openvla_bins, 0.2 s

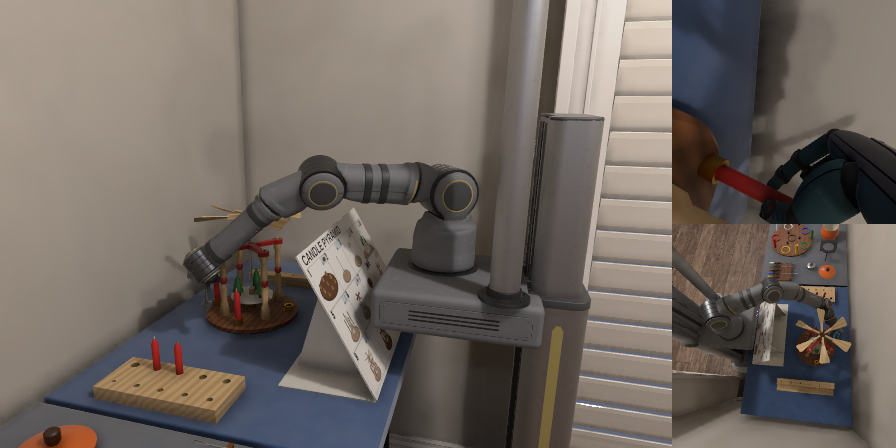R -308 140 1259, 39 29 88, -90 -11 43, 2, tips 12 28 104, 18 49 106, 6 38 53. Base. Camera 537, 0 -97 -25

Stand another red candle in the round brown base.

128 133 129 128 128 129 0 128 130 127 128 127 127 128 128 128 128 128 128
